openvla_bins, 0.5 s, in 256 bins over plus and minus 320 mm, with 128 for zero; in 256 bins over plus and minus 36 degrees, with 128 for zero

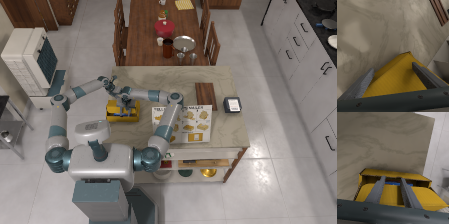R -327 16 1857, -20 56 81, -98 -11 -17, 45. L -331 -93 1948, 52 48 70, 79 5 -61, 116. Base. Camera 1637, 3 -57 -82

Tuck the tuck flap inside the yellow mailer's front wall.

128 131 125 180 133 137 90 128 130 131 128 128 128 229 128 128 128
